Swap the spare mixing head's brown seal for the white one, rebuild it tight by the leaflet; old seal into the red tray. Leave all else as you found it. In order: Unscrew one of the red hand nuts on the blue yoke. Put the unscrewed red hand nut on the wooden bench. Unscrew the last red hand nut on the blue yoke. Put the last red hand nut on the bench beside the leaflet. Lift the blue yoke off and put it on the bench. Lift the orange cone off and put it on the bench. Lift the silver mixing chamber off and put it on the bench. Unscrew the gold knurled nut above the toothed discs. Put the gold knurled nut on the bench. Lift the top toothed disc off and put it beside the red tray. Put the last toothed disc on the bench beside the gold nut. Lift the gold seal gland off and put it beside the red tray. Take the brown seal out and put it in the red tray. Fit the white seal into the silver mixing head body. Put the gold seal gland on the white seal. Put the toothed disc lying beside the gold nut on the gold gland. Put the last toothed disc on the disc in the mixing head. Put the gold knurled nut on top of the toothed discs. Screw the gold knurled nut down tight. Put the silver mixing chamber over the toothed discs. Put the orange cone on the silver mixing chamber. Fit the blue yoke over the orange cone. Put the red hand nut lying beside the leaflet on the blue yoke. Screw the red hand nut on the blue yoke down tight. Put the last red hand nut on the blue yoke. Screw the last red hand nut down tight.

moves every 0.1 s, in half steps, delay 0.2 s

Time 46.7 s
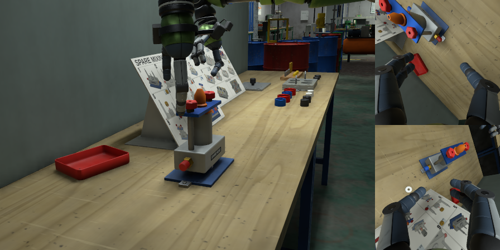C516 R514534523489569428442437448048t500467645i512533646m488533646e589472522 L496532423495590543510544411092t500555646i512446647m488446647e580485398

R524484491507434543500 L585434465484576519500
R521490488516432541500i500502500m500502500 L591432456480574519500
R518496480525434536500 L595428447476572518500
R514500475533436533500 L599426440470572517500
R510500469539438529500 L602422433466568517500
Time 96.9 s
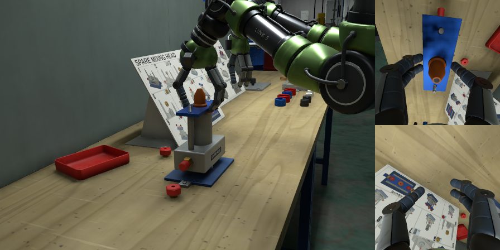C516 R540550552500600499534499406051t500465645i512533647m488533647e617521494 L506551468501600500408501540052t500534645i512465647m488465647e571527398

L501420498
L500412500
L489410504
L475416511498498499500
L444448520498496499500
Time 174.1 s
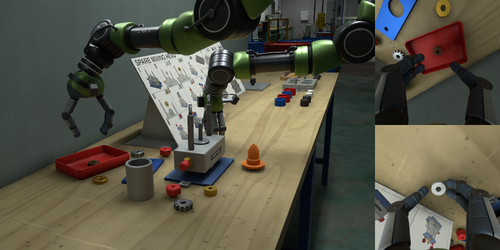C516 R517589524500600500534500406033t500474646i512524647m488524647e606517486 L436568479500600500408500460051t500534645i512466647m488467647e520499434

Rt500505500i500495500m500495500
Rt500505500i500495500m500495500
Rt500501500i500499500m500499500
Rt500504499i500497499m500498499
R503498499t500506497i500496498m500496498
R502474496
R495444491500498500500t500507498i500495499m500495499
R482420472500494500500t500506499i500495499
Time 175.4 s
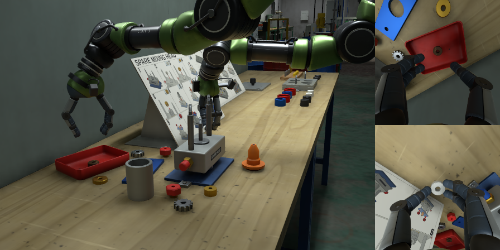C516 R513575516500600499538499407022t500479645i512519647m488519647e604517484 L436568479500600500408500460051t500534645i512466647m488467647e520499434

R443428409500484500500
R441428409500484500500
R441428409498484499500
R446428408498484499500
R461440422497486501500
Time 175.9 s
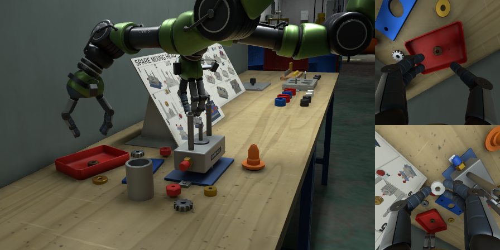C516 R499560497501600500548500412022t500479645i512519647m488519647e594511478 L436568479500600500408500460051t500534645i512466647m488467647e520499434

R481464451
hold
R504496497 L504496500
hold
hold
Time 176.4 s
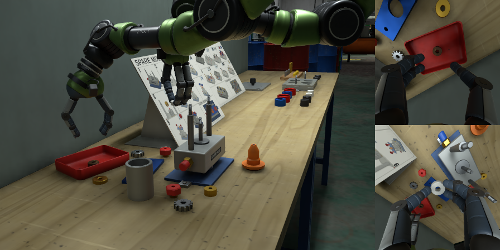C516 R491549483501600499556499417022t500479645i512519647m488519647e587506473 L436568478500600500408500460051t500534645i512466647m488467647e520499434

hold
L504498469500496500500
L504498435500490500500
L504498401500484500500
R507498494 L505496385502482501500
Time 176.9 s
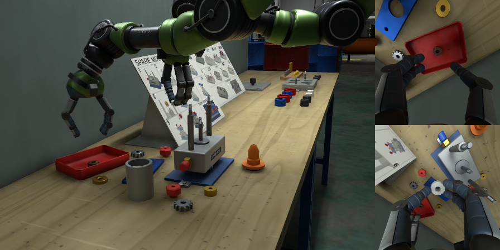C516 R492549483501600499556499417022t500479645i512519647m488519647e587506473 L436568478500600500408500460051t500534645i512466647m488467647e521500433

R527502475502494501500 L506496379500480500500
R551508453502488501500 L506498377499480502500
R569512437502484501500 L504498378497480501500
R572512434500484500500 L506498379499480502500
R558510446500488500500 L506498388500482500500
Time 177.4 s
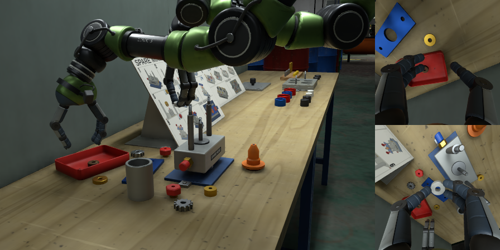C516 R495550479500600499558499419022t500479645i512519647m488519647e591509472 L436568454500600501414500448051t500534645i512466647m488467647e527510420

R540506461500490500500 L504498401500484500500
R523504480 L502498424498488499500
L501498445498490499500
L503500470
hold
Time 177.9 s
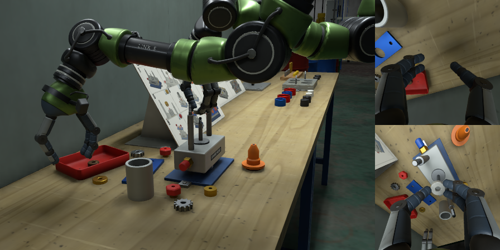C516 R506552469500600500565500424022t500479645i512519647m488519647e601515469 L437568431500600501422500438051t500534645i512466647m488467647e532516410

L504496497
hold
hold
hold
hold
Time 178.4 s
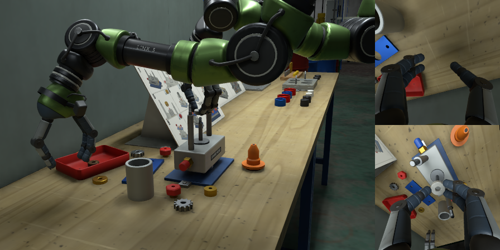C516 R506552468500600500565500424022t500479645i512519647m488519647e601515469 L437568427500600500423500436051t500534645i512466647m488467647e532516409

hold
L502498501
L501498503
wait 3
R502500501498500499500
R502502501
R501510503
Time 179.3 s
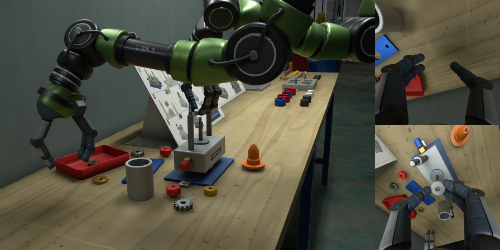C516 R506552468500600500565500424022t500479645i512519647m488519647e601515469 L437568427500600500423500436051t500534645i512466647m488467647e532516409

R504516502
R504526502
R504534500
R503546499
R503552499
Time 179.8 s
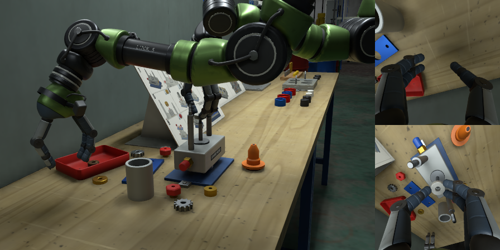C516 R506556469501600499565499424022t500479645i512519647m488519647e602516469 L437568427500600500423500436051t500534645i512466647m488467647e532516409

R503552499
R504546500
R504536500
R504526500
R502514501
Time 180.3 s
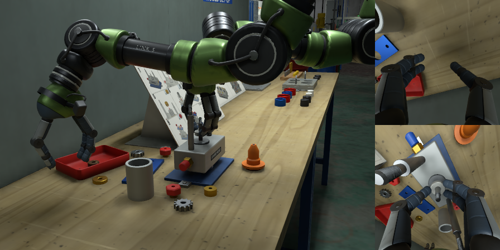C516 R506567469501600499565499424022t500479646i512519647m488518647e603516469 L437568427500600500423500436051t500534645i512466647m488467647e532516409

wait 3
Rt500503499i500497499m500497499 Lt500503500i500497500m500497500
Rt500501500i500499500m500499500
Rt500498500i500502500m500502500
Rt500497500i500503500m500503500
Rt500496500i500504500m500504500
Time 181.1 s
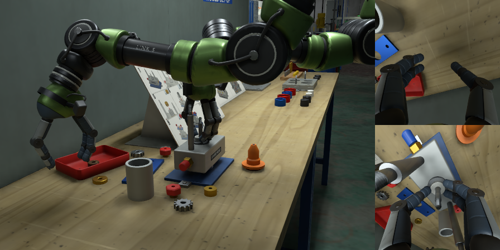C516 R506569469501600499565499424023t500479646i512519647m488519647e603516469 L437568427500600500423500436055t500537645i512464647m488465647e532516409

Rt500492500i500508500m500509500
Rt500489500i500512500m500513500
hold
hold
hold
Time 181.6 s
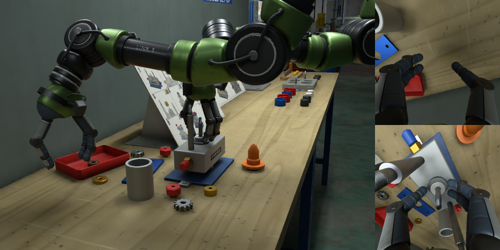C516 R506569469501600499565499424043t500469646i512529647m488530647e603516469 L437568427500600500423500436056t500537645i512464647m488464647e532516409

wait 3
Rm500499500
hold
hold
R503484499
R503458499
R503432499
R504416500
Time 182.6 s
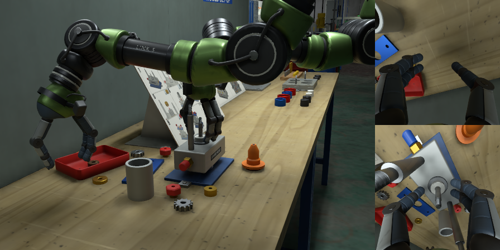C516 R506568469501600499565499424051t500465646i512533647m488533647e603516469 L437568427500600500423500436056t500537645i512464647m488464647e532516409

R504412500
R503410499
R504412506
R508412517499502497500
R520428542500506500500
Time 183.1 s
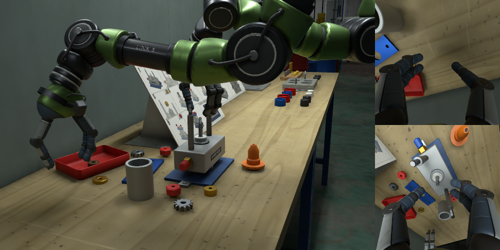C516 R506551468500600499565499424051t500465646i512533647m488533647e601515469 L437568427500600500423500436056t500537645i512464647m488464647e532516409

R532458574500510500500
R545490603500514500500
R551506619501516498500
R552514621501516498500 L510508516
R551514623503516499500 L518526542
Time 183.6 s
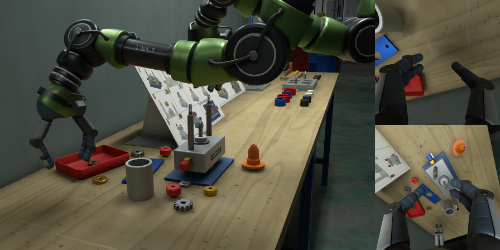C516 R511540482500600499561499420051t500465646i512533647m488533647e601516472 L437568427500600500423500436056t500537645i512464647m488464647e532516409

R550516620502516501500 L528548573
R552516621502516501500 L534560593
R552516621502516501500 L535564600
R551516623502516501500 L534560593
R551516623502516501500 L529548575503500499500
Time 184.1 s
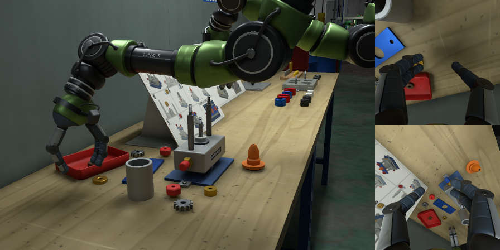C516 R521544508500600499550499414051t500465646i512533647m488533647e609519481 L441576440500600500423500436056t500537645i512464647m488464647e532515413

R550514620502516501500 L523534555
R552514621503516499500 L515520534
R552514619503516499500
R550516616503516499500
R545514607502514501500
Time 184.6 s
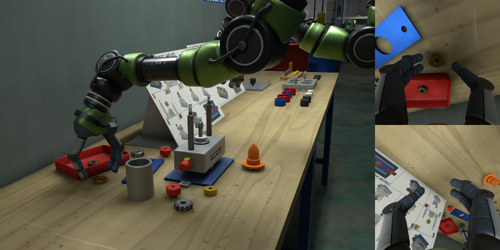C516 R532547535500600500540499408051t500465646i512533647m488533647e614521488 L445585454501600501423501436056t500537645i512464647m488464647e531513420

R537512590502512501500
R530508569500508500500
R519504544500506500500
hold
hold
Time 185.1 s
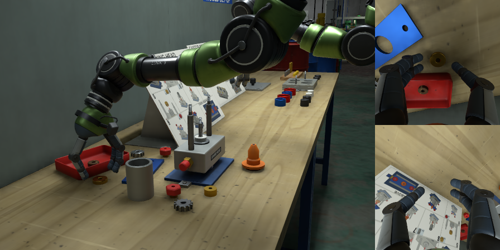C516 R540550556500600500531499405051t500465646i512533647m488533647e616520495 L446586454501600501423501436056t500537645i512464647m488464647e531513420

hold
hold
hold
L501516498t500496500i500505500m500504500
L501528498t500495500m500505500
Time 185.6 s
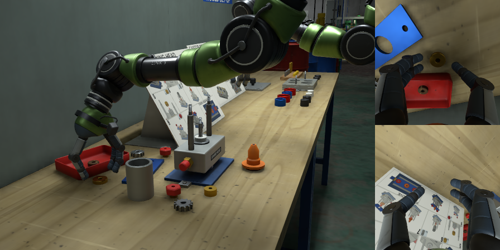C516 R540550557500600500530500405051t500465646i512533647m488533647e615520496 L446586454501600501423501436056t500537645i512464647m488464647e531513420

L501528498i500506500m500505500
Lt500495500i500506500m500505500
Lt500495500i500506500m500505500
Lm500505500
Lt500495500i500506499m500506499
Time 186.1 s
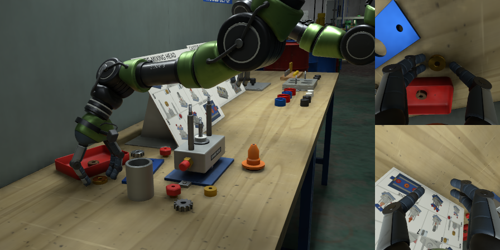C516 R540550557500600500530500405051t500465646i512533647m488533647e615520496 L445590454501600501423501436045t500532645i512469647m488470647e530512420

Lt500495500i500506500m500506500
Li500506500m500505500
Lt500495500i500505500m500505500
Lt500495500i500506500m500505500
Lt500501500i500506500m500502500
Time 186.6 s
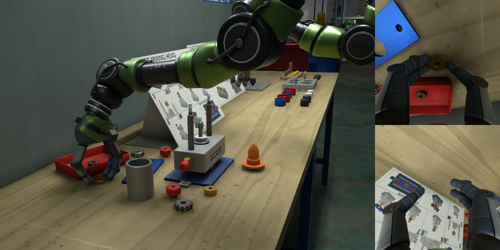C516 R540550557500600500530500405051t500465646i512533647m488533647e615520496 L445590454500600501423501436032t500526645i512477647m488477647e530512420

Lt500493498i500505498m500505498
Lt500480492i500515494m500515494
Lt500468485i500523490m500524490
Lt500466483i500525489m500526489
Lt500472486i500525489
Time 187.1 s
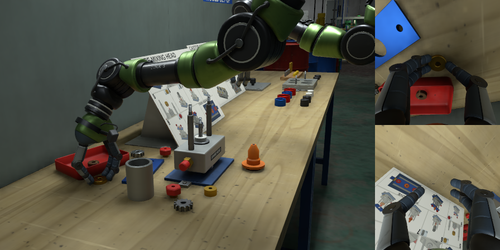C516 R540550557500600500530500405051t500465646i512533647m488533647e615520496 L445590454501600501423501436026t500523644i512480646m488480646e530512420

L505502498
L504478500t500475487
L508450502498502499500t500474486i500524489
R503498499 L524422511500508500500i500525489
L545412521500514500500
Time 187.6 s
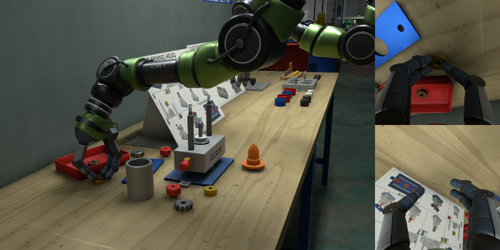C516 R540550557500600500530500405051t500465646i512533647m488533647e615520496 L445588454501600501423501436017t500516642i512482646m488483645e530512420

L570416535500522500500
L587424545500526500500
L597432552498530499500
L601434554498532499500
L601436554499532497500
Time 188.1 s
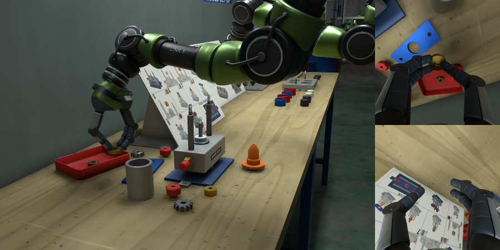C516 R540550557500600500530500405051t500465646i512533647m488533647e615520496 L457571460500600501415500447017t500516642i512482646m488483646e540518418

L603436553501534498500
L605436549501534498500
L609440540501534498500
L615454518501534498500
L617468495501534498500
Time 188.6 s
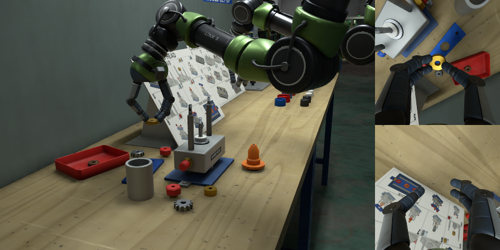C516 R540550557500600500530500405051t500465646i512533647m488533647e615520496 L479557472500600500405500469017t500516642i512482646m488483646e552522416

L608484476500530500500
L593492466500526500500
L569498470500518500500
L548498478499512497500
L525500489
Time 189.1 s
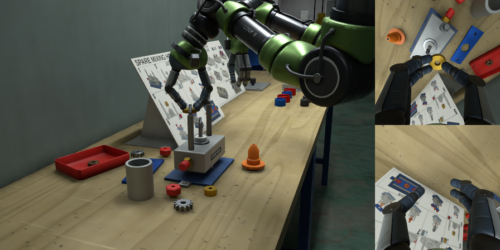C516 R540550557500600500530500405051t500465646i512533647m488533647e615520496 L502551470500600500400500491017t500516642i512482646m488483646e565526407

L511500494
hold
hold
hold
hold
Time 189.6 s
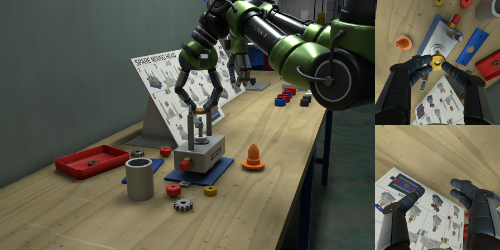C516 R540550558500600500530500405051t500465646i512533647m488533647e615520496 L506552468501600500400501495017t500516642i512482646m488483646e568527402

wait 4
L501500498
hold
hold
L503500499504502500500
L503504499507500499500
L503510499507500499500
L501516498504500500500
L502522496
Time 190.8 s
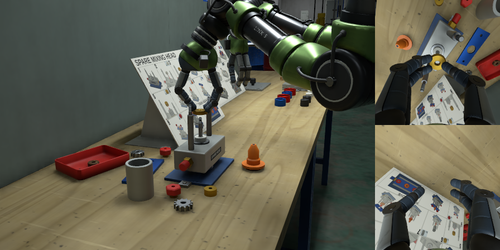C516 R540550557500600500530500405051t500465646i512533647m488533647e615520496 L506552468501600502400501495017t500517642i512482646m488483646e569527401

L501528498
L503536499
L503544499
L503546499
L501542498
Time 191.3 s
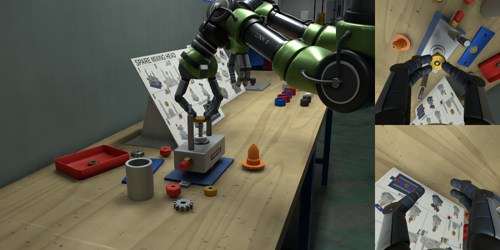C516 R540550557500600500530500405051t500465646i512533647m488533647e615520496 L506557468502600503400502495017t500517642i512482646m488483646e570527399

L501532498
L501524498
hold
hold
hold
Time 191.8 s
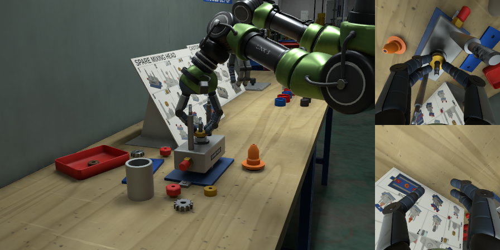C516 R540550557500600500530500405051t500465646i512533647m488533647e615520496 L506566468502600503400502495017t500517642i512481646m488483646e571527398

hold
Lt500477489i500522491m500521491
Lt500493498i500507497m500506497
Lt500513502i500489500m500488500
Lt500520503i500483501m500481501
Lt500524503i500480501m500479501
Li500488501m500488501
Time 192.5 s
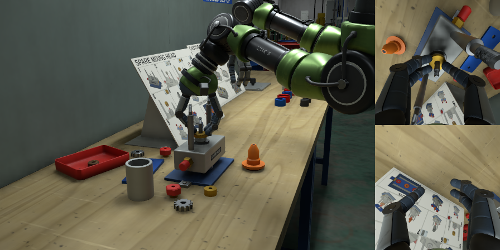C516 R540550557500600500530500405051t500465646i512533647m488533647e615520496 L506566468501600503400501495018t500517642i512481646m488482645e571527397

Lt500505501i500496500m500496500
Lt500499500
hold
hold
hold
hold
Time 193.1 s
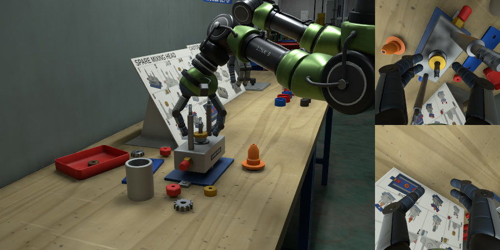C516 R540550557500600500530500405051t500465646i512533647m488533647e615520496 L506567468501600503400502495057t500537645i512464647m488464647e571527397

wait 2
L503484499
L503460499
L505434498
L511420494500498500500
L534426485500494500500
L565446469498486499500
L584478448498480499500
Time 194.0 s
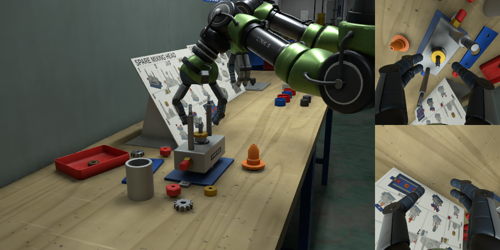C516 R540550557500600500530500405051t500465646i512533647m488533647e615520496 L507558468501600504400501495057t500537645i512464647m488464647e571527399

L579508429498474499500
L544536415498472499500
L500556410498474499500
L460566411496476498500
L442570411496476498500
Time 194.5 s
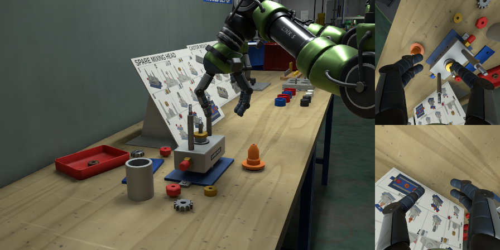C516 R540550557500600500530500405051t500465646i512533647m488533647e615520496 L521553457501600503402501481057t500537645i512464647m488464647e577527388

L437570413497476501500
L437570413499478502500
L439570414499478502500
L439570414497478501500
L441566418497478501500
